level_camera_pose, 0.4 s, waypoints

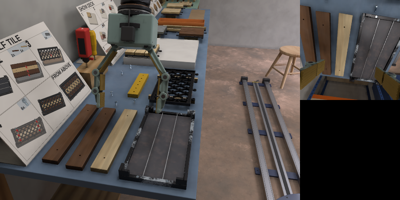R -59 377 624, -7 91 -41, 98 -1 -19, 152. Camera 452, 0 50 87, 100 1 0
R485594406493591459598499481152

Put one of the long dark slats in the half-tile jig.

R465597408492591460598500480083
